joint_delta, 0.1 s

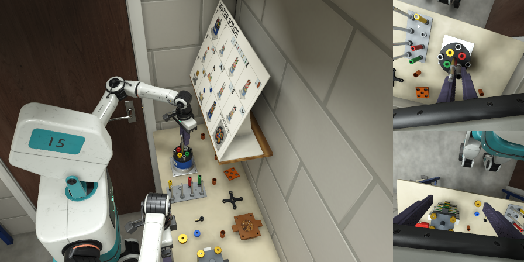R joints 139 52 -100 124 -49 97 -108, 293 -196 263, 0 0 -100, 0 100 0, 128. L joints 120 54 -114 92 -73 90 -123, 483 327 161, 1 0 -100, -38 92 0, 14. Torso joints 342. Base. Camera 280 -642 1254, 18 67 -72, 97 -25 1

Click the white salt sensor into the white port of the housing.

R498496499494499501498500 L484501495500497486497486 T499 B500500500
